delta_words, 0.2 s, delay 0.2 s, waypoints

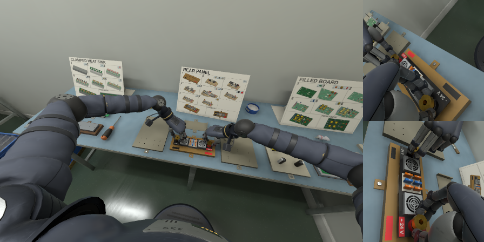R 153 566 336, 1 100 0, -78 1 62, 19, tips 15 30 124, 24 64 125, 6 63 125, -10 42 56, -22 41 51. L -23 565 368, 0 100 0, -88 0 48, 19, tips 15 -29 124, 23 -62 125, 6 -63 125, -10 -42 56, -22 -42 51. Base. Camera 1427, 0 76 66, 100 0 0

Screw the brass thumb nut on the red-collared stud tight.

R cw 45 close 15t502516496i498492498m500495498r500500500l500501499 L down 1 cw 46 close 14t499486496i499506498m500507498r500500500l501501501 B500500500
